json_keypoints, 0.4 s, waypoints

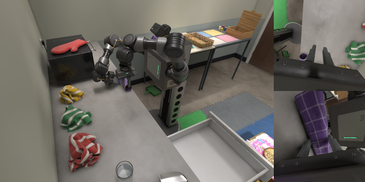R 415 -68 952, -90 0 -44, -44 1 90, 58. L 479 252 1129, 0 0 -100, 100 0 0, 24. Camera 766 1016 1739, -33 -70 -63, -90 43 0
{"right": {"points": [522.7, -67.1, 1004.9, 432.3, -67.8, 916.9, 397.9, -67.3, 986.7]}, "left": {"points": [479.4, 252.3, 1249.3, 501.2, 252.3, 1129.3, 457.4, 252.2, 1129.3]}}

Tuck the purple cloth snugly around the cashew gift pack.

{"right": {"points": [524.8, -66.9, 1007.6, 437.7, -67.3, 914.1, 398.0, -67.1, 992.1]}, "left": {"points": [479.3, 252.5, 1249.1, 501.1, 252.5, 1129.1, 457.3, 252.3, 1129.2]}}
